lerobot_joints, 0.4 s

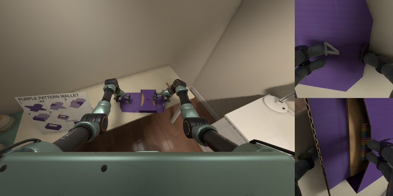R joints 30 -2 55 30 -84 -90, 572 -102 42, 2 52 -86, 3 86 52, 78, tips 0 -49 145, 12 46 147, -12 46 147. L joints 33 1 49 11 -83 -94, 581 207 13, 0 -18 -98, 3 98 -18, 58, tips 0 39 136, 12 -36 135, -12 -36 135. Torso joints 797. Base. Head 0 57. Camera 123 0 766, 54 0 -84, 0 -100 0
{"right_j1.pos": 29.8, "right_j2.pos": -1.7, "right_j3.pos": 54.9, "right_j4.pos": 29.7, "right_j5.pos": -84.0, "right_j6.pos": -90.2, "right_grip.pos": 62, "right_thumb_x.pos": 0.0, "right_thumb_y.pos": -49.4, "right_thumb_z.pos": 145.2, "right_index_x.pos": 11.5, "right_index_y.pos": 45.5, "right_index_z.pos": 146.5, "right_middle_x.pos": -11.5, "right_middle_y.pos": 45.6, "right_middle_z.pos": 146.5, "left_j1.pos": 33.3, "left_j2.pos": 1.2, "left_j3.pos": 49.4, "left_j4.pos": 11.4, "left_j5.pos": -82.9, "left_j6.pos": -93.9, "left_grip.pos": 46, "left_thumb_x.pos": 0.0, "left_thumb_y.pos": 38.9, "left_thumb_z.pos": 135.5, "left_index_x.pos": 11.5, "left_index_y.pos": -35.7, "left_index_z.pos": 135.2, "left_middle_x.pos": -11.5, "left_middle_y.pos": -35.7, "left_middle_z.pos": 135.2, "t1.pos": 797.3, "forward.pos": 0.0, "left.pos": 0.0, "turn_left.pos": 0.0, "pan.pos": -0.1, "tilt.pos": 56.9}

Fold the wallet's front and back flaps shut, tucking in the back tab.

{"right_j1.pos": 29.6, "right_j2.pos": -2.2, "right_j3.pos": 56.0, "right_j4.pos": 29.6, "right_j5.pos": -84.7, "right_j6.pos": -89.6, "right_grip.pos": 50, "right_thumb_x.pos": 0.0, "right_thumb_y.pos": -41.5, "right_thumb_z.pos": 145.1, "right_index_x.pos": 11.5, "right_index_y.pos": 44.9, "right_index_z.pos": 146.7, "right_middle_x.pos": -11.5, "right_middle_y.pos": 44.8, "right_middle_z.pos": 146.7, "left_j1.pos": 33.4, "left_j2.pos": 1.0, "left_j3.pos": 48.5, "left_j4.pos": 12.0, "left_j5.pos": -82.4, "left_j6.pos": -94.1, "left_grip.pos": 34, "left_thumb_x.pos": 0.0, "left_thumb_y.pos": 32.8, "left_thumb_z.pos": 135.5, "left_index_x.pos": 11.5, "left_index_y.pos": -35.1, "left_index_z.pos": 134.5, "left_middle_x.pos": -11.5, "left_middle_y.pos": -35.1, "left_middle_z.pos": 134.5, "t1.pos": 797.0, "forward.pos": 0.0, "left.pos": -0.1, "turn_left.pos": 0.0, "pan.pos": -0.1, "tilt.pos": 56.9}
